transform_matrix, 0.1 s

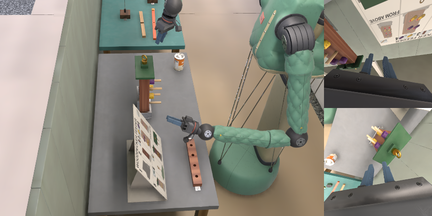R 709 58 452, 28 2 -96, 63 75 20, 24. L 672 371 193, 93 -18 33, -1 87 50, 27. Camera 857 1574 1527, -8 -69 -72, -100 8 4
right matrix: -0.720 0.635 0.281 0.709 0.665 0.746 0.018 0.058 -0.198 0.200 -0.960 0.452; gripper: 0.024
left matrix: 0.375 -0.009 0.927 0.672 0.465 0.867 -0.180 0.371 -0.802 0.498 0.329 0.193; gripper: 0.027

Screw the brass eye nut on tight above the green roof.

right matrix: -0.717 0.631 0.296 0.704 0.664 0.747 0.017 0.055 -0.210 0.209 -0.955 0.453
left matrix: 0.375 -0.008 0.927 0.672 0.464 0.868 -0.180 0.371 -0.803 0.497 0.329 0.193
